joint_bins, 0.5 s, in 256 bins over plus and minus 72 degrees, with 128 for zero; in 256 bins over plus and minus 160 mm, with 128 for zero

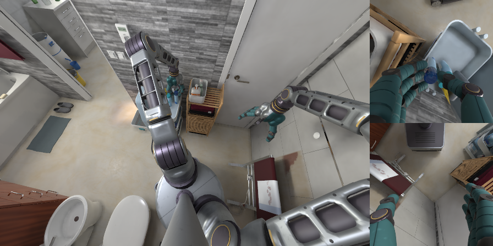R joints -14 47 16 96 -38 54 -37, 647 85 1119, 0 0 -100, 0 100 0, 202, tips 0 -119 232, 37 116 235, 0 116 235, -37 116 235. L joints 73 43 22 85 -39 43 -43, 414 822 924, -1 0 -100, -98 18 1, 36, tips 0 32 231, 37 -24 233, 0 -32 235, -37 -24 233. Torso joints 242. Camera 12 58 1924, 25 37 -89, 83 -56 0

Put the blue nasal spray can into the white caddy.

128 128 128 128 128 128 128 255 128 128 128 128 128 128 128 128 128 128 128 128 129 120 130 130 132 133 126 26 128 128 128 128 128 128 128 128 128 128 128 128 128
